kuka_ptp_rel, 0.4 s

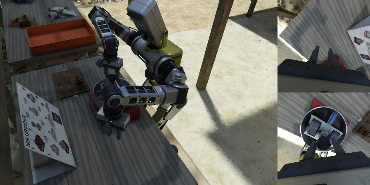R joints 132 6 -100 92 -48 86 43, 334 47 252, -1 0 -100, 62 -79 0, 52. L joints 127 47 -112 57 -73 108 -137, 500 411 281, 0 0 -100, 58 -82 0, 30. Torso joints 280. Base. Camera 709 898 990, -40 -62 -68, -86 52 3

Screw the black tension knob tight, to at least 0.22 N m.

R: PTP_REL {A1 -7.50, A2 0.38, A3 8.42, A4 -0.06, A5 -7.57, A6 6.38, A7 -41.63}
